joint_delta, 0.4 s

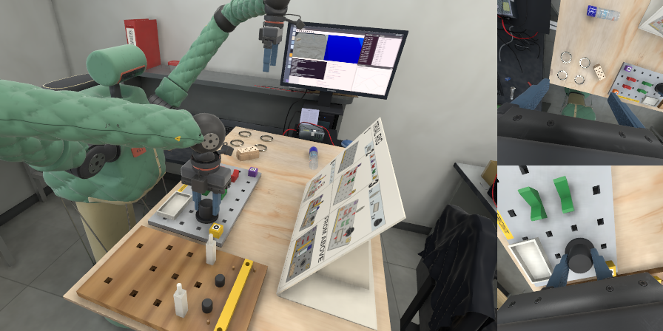R joints -14 129 24 121 125 -76 -48, 597 -369 1125, 0 0 -100, 100 -5 0, 40. L joints 151 32 -116 94 -40 98 -126, 632 111 1401, 0 0 -100, 0 -100 0, 110. Torso joints 553. Base. Camera 817 -861 1581, -20 83 -52, 96 27 6

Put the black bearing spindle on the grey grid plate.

R498500500500500501501511 B500500500
